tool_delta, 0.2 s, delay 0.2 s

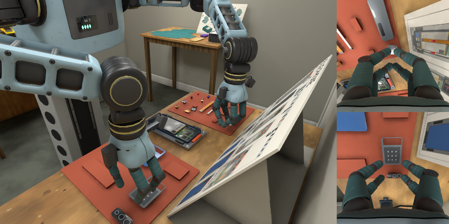R -71 341 289, 0 100 0, 75 0 -66, 39, tips 19 -28 131, 19 27 131, -19 27 131, -19 -28 131. L 179 365 551, -3 100 -2, 54 0 -84, 4, tips 19 9 131, 19 -11 132, -19 -6 130, -19 6 130. Base. Camera 405, -1 51 86, 100 2 0

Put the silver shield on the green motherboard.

R500500500500500500499t500500500i500500500m500500500r500500500 L448476473502500558496t500495498i500509496m500505498r500496498 B500500500
